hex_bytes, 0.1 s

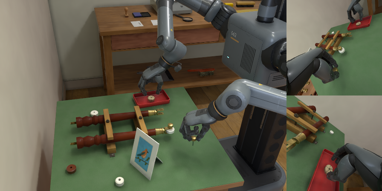R 35 672 1048, -1 100 -1, -100 -1 -7, 40, tips 17 16 124, 26 72 125, 6 72 125, -13 42 58. L 177 636 709, 0 100 0, 94 0 -33, 11, tips 16 -33 123, 25 -61 125, 6 -61 124, -14 -43 56. Base. Camera 1422, 0 55 83, 100 0 0

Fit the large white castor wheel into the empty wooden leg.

83589179E80080080059B8008008008058118018008157FE8027F481B800800800800800800FFF800800800800800800800800800800800800800800800
